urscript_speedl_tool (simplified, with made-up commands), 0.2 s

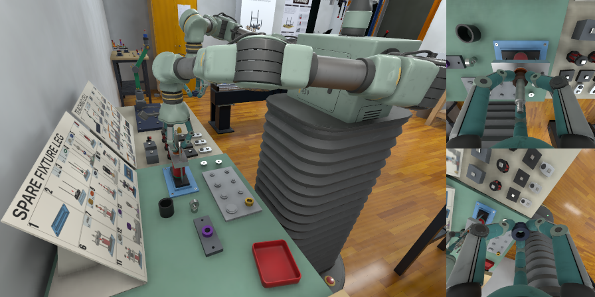R -101 250 843, 0 100 0, 93 0 37, 24, tips 0 -20 145, 16 10 145, -18 10 146. L -140 356 610, 0 100 0, -79 0 61, 22, tips 0 17 146, 16 -10 146, -17 -10 147. Base. Camera 505, 2 51 86, 100 -4 0

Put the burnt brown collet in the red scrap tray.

right: speedl(in_tool([0.000, 0.000, 0.000, 0.00, 0.00, 0.00]), a=5)
right: rq_move(239)
right: set_thumb([0.000, 0.000, 0.000])
right: set_index([0.000, 0.000, 0.000])
right: set_middle([0.000, 0.000, 0.000])
left: speedl(in_tool([-0.001, -0.001, -0.133, 0.00, 0.00, 0.00]), a=5)
left: rq_move(243)
left: set_thumb([0.000, 0.000, 0.000])
left: set_index([0.000, 0.000, 0.000])
left: set_middle([0.000, 0.000, 0.000])
set_base([0.000, 0.000, 0.00])
